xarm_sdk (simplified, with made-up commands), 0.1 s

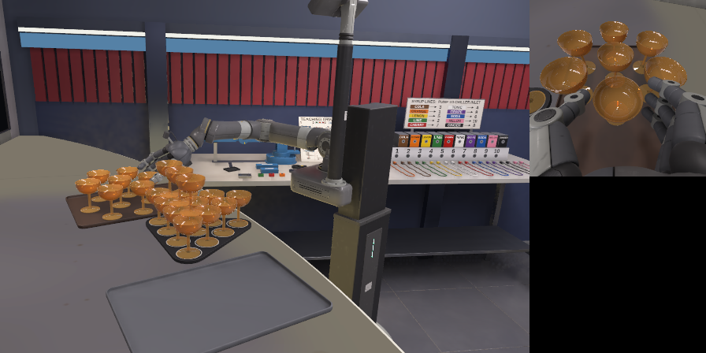R 440 628 106, 25 78 -57, 95 -30 0, 96, tips 0 -60 176, 30 58 178, 0 59 179, -30 58 178. Base. Camera -957 1402 575, 68 -67 -29, -69 -72 3
arm.set_servo_cartesian([440.1, 628.0, 105.9, -179.8, -55.2, 72.3])
arm.set_gripper_position(536)
arm.move_thumb(0.0, -60.4, 176.1)
arm.move_index(30.3, 58.3, 177.9)
arm.move_middle(0.0, 59.0, 178.5)
arm.move_ring(-30.3, 58.0, 177.9)
base.move(0.0, 0.0, 0.0)

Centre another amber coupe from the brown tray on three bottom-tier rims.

arm.set_servo_cartesian([440.0, 628.0, 106.0, -179.8, -55.2, 72.3])
arm.set_gripper_position(430)
arm.move_thumb(0.0, -49.4, 176.1)
arm.move_index(30.3, 47.3, 177.9)
arm.move_middle(0.0, 48.0, 178.6)
arm.move_ring(-30.3, 47.0, 177.9)
